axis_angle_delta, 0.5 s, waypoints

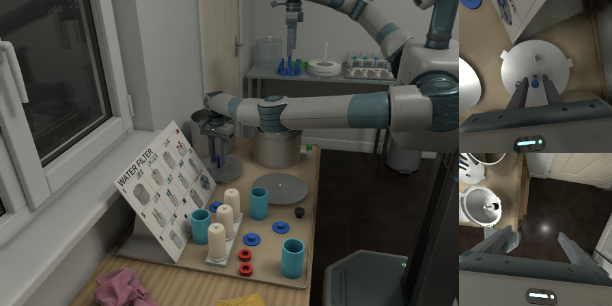R 525 -471 404, 0 0 -100, 0 -100 0, 128. L 753 -21 52, 0 0 -100, 97 -25 0, 39. Base. Camera 362 1202 790, 24 -84 -48, -97 -25 -3

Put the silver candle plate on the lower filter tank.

right position: 0.0 0.0 0.0
left position: 0.0 0.0 0.0; rotation: -0.02 -0.49 0.87 0.4; gripper: 0.0
base: 0.0 0.0 0.0
